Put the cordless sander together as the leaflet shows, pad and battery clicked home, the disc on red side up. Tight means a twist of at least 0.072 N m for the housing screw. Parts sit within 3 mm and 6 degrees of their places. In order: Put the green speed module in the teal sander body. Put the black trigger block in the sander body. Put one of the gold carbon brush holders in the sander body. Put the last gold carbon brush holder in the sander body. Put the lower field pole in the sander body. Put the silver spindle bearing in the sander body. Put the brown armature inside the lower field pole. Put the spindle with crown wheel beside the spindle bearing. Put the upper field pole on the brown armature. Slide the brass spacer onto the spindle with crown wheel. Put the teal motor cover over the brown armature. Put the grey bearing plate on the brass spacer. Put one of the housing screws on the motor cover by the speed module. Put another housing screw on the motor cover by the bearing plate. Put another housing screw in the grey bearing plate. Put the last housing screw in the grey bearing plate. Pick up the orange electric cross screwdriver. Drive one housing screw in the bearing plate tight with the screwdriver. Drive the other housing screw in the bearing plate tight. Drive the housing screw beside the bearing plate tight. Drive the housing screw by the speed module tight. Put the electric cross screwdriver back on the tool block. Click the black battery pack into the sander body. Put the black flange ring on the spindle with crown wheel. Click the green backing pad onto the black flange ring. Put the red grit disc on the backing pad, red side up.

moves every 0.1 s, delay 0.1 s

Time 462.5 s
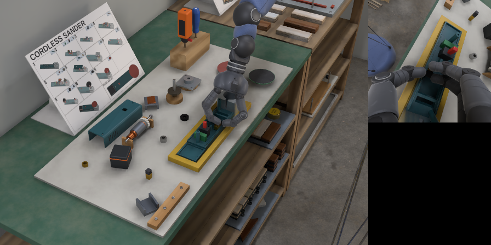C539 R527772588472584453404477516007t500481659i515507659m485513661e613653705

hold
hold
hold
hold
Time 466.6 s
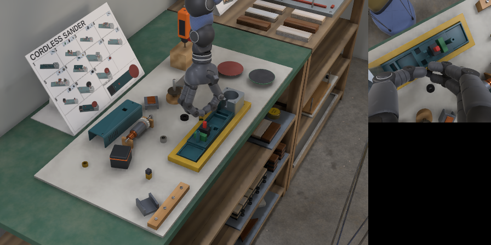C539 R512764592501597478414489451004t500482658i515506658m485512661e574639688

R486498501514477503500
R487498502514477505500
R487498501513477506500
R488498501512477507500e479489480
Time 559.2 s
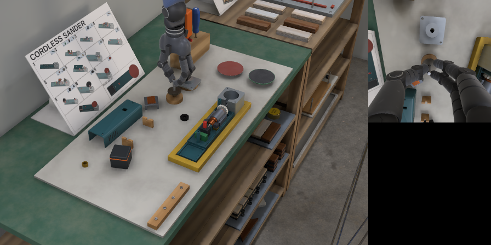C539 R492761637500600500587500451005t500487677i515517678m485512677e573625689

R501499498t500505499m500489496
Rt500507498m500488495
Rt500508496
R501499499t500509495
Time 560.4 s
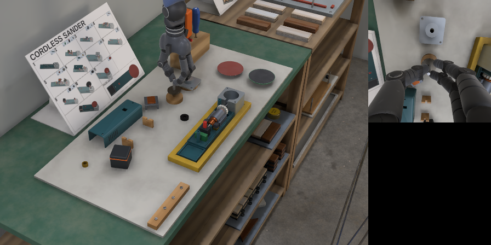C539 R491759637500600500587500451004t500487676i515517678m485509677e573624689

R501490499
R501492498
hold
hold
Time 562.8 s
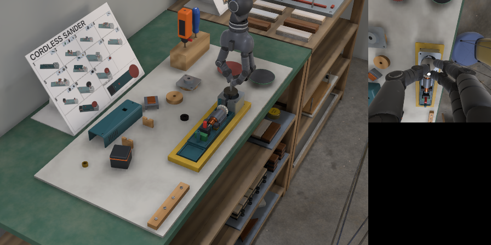C539 R540750621497600492588499452003t500487676i515517678m485510677e603622707

R501500499499500497500
R500502499499500495500
R500503499
R501502499
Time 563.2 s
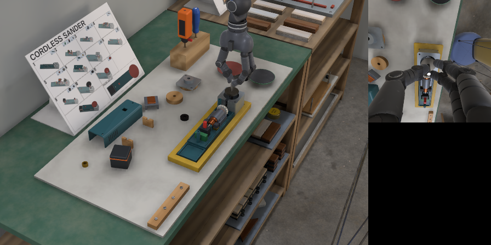C539 R540750621501600491587495452003t500487676i515517678m485510677e601622706

R502501499500500500500
R501500499
R501501499
R501502499e501501500
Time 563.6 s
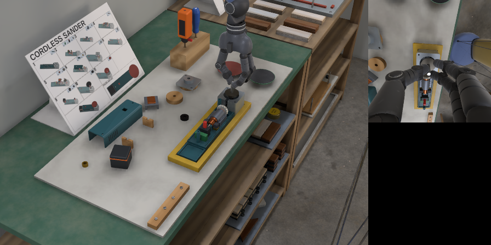C539 R541752621502600491587494452003t500487676i515517678m485510677e601623706

R501503499
R500502498
R501501498
R501500498
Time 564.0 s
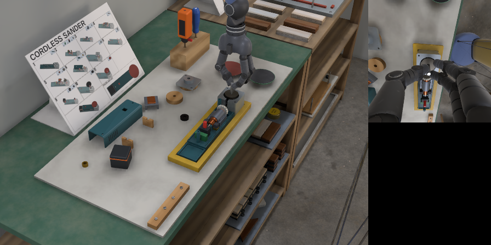C539 R540753621502600491587494452003t500487676i515517678m485510677e600623705

R502501499
R501501499
R501502499
R501503498
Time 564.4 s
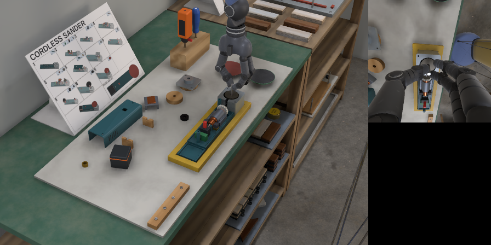C539 R541754621502600491587494452003t500487676i515517678m485510677e600624705

R501503499
R500501499
R501500499
R501500499
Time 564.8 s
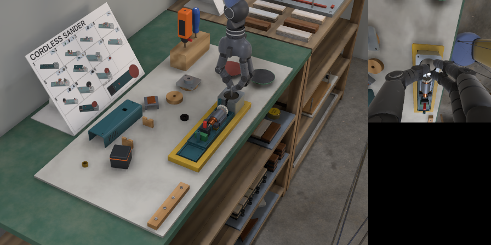C539 R540756621502600491587494452003t500487676i515517678m485510677e600625705

R501500499
hold
hold
hold
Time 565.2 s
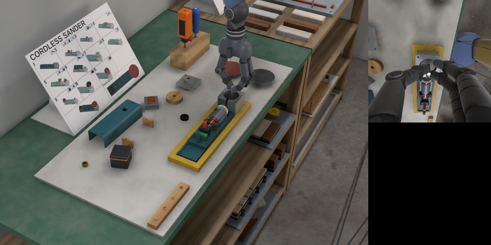C539 R541756621502600491587494452003t500487676i515517678m485510677e600625705

Rt500492500m500506500
Rt500494498m500506499
Rt500494498
Rt500496500m500504500
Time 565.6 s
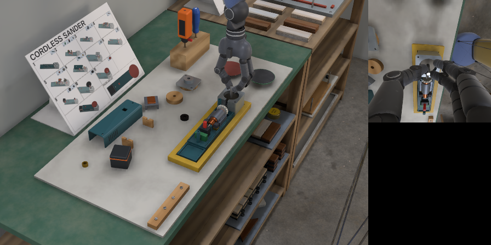C539 R540756621502600491587494452011t500482674i515517678m485514676e600625705

Rt500498502m500501502
Rm500499502
hold
Rt500501501
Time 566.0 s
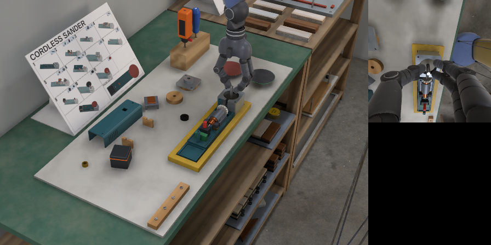C539 R540756621502600491587494452014t500480676i515517678m485515678e600625705

hold
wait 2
R501495498
R501490498
R501483499e503489502
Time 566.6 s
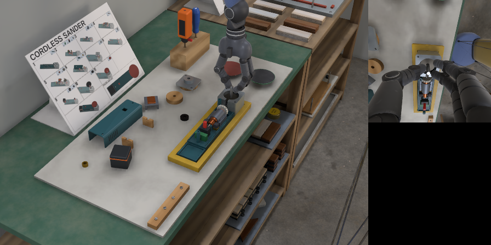C539 R541755621502600491587494452013t500480677i515517678m485514678e600625705

R501479499e505489503
R501484498e505493503
hold
hold
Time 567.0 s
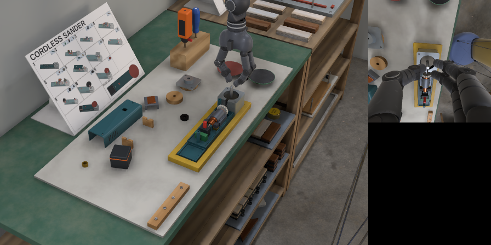C539 R541749621501600491587494452013t500480677i515517678m485514678e601621706

hold
hold
R489493500500498500500t500497500i500504500m500507500
R476488501501496500500t500488500i500513500m500516500
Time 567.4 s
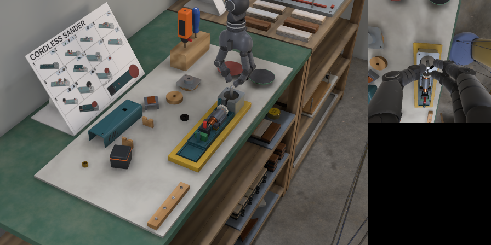C539 R539749621502600491588494453014t500480677i515518678m485516678e600621706

R460488502502491500500t500481500i500519500m500522500
R448493502502487501500e463493481
R441496502502485501500e459492478
R441498503503484501500
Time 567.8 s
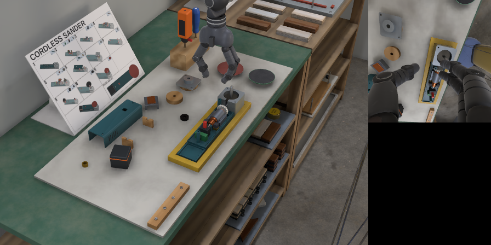C539 R519746623503600493594495467052t500462677i515536678m485536678e586617699

R442498504503482502500
R443497504503482502500
R443498503503482503500e463496473
R443500503503483503500e463496471
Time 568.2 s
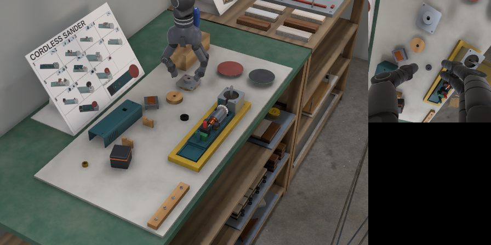C539 R498746624503600496599496489054t500461677i515537678m485537678e574616691

R444508503502485503500
R450521503502488502500
R463537503502492502500
R476545502501495502500
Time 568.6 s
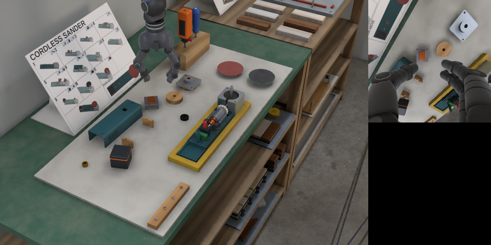C539 R475752626502600499600498509054t500461677i515537678m485537678e559617678

R491541501
R498528500501499502500e493517491
R502514499
hold
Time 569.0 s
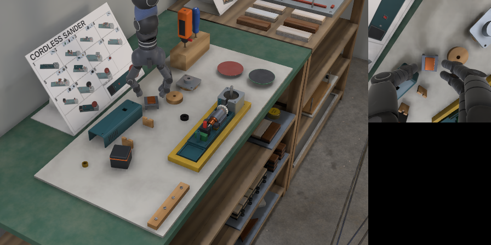C539 R470767627501600500599499513054t500461677i515537678m485537678e554626671

R502499498
hold
hold
hold
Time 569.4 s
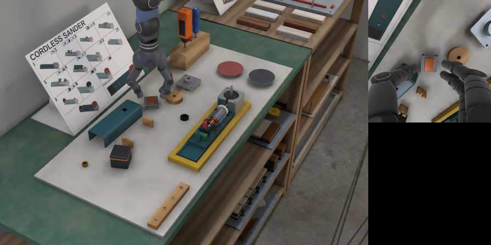C539 R471768626500600500599500513054t500461677i515537678m485537678e554626671

R500504499
R501509499
R501512499
R501511499
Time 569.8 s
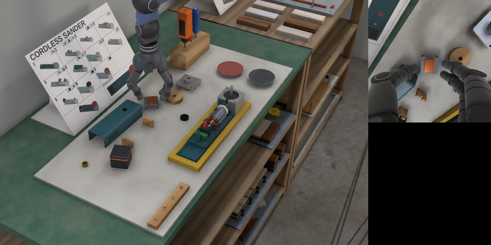C539 R471771626500600500599500513054t500461677i515537678m485537678e553628671

R501509499
R501508499
R501505499
R501503499
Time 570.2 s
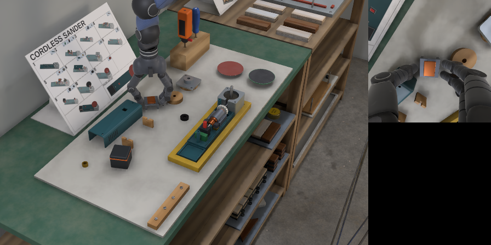C539 R471776626501600500599500513054t500461677i515537678m485537678e553631669

hold
R501499499
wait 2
Rt500505500i500496500m500495500
hold
Rt500505500i500496500m500495500
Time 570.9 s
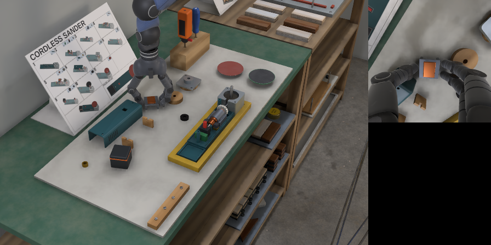C539 R471776626500600500599500513052t500462677i515537678m485537678e553632669

Rt500501500i500496500m500495500
Rt500499500i500496500m500499500
Rt500504499i500499500m500498499
R500499499t500510498i500496499m500495499
Rt500515496i500493498m500491498
Rt500515496i500491498m500490498
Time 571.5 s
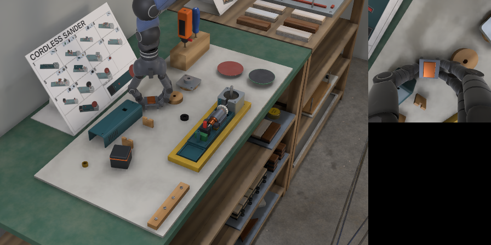C539 R470776626500600500599500513044t500466677i515533678m485532678e552632669

Ri500490497m500489497
hold
Ri500490498
hold
R501497499
R501496499
R501494499
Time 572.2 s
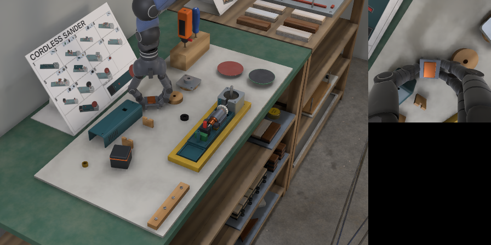C539 R471776626500600500599500513043t500467676i515532678m485532678e553632669

R501491499
R501491499
hold
R501497498
